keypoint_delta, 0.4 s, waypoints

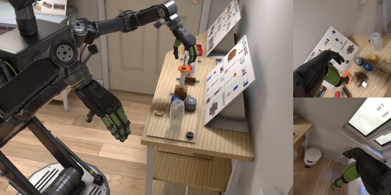R -90 517 580, 0 100 0, 91 0 -42, 96, tips 15 -12 123, 21 106 124, 4 106 125, -13 107 122, -28 104 102. L 181 595 1117, 3 100 4, -81 0 58, 52, tips 15 -13 124, 24 -80 126, 6 -80 126, -10 -41 64, -22 -40 58. Base. Camera 1623, 2 59 81, 100 -3 0

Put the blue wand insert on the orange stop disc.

R500500500500500500500500500 L488547468479501466513500526t500500500i500499500m500500500r500500501l501500501
